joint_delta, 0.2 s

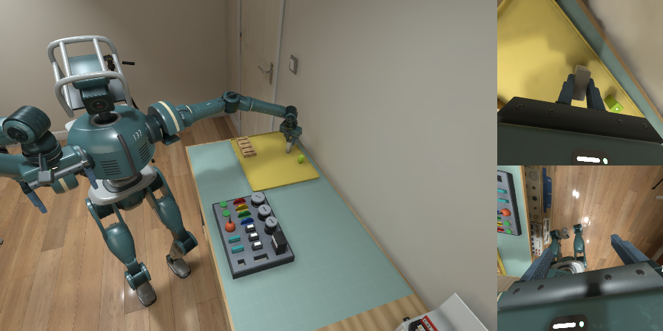R joints 158 40 -120 94 -41 106 -133, 355 -218 455, 0 0 -100, 0 -100 0, 110. L joints 57 89 -73 46 -92 71 60, 262 807 70, -5 24 -97, 98 19 0, 23. Torso joints 383. Base. Camera 1002 -220 984, -54 52 -66, 68 73 2

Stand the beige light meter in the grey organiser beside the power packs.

L501501501502498502501494 B500500500
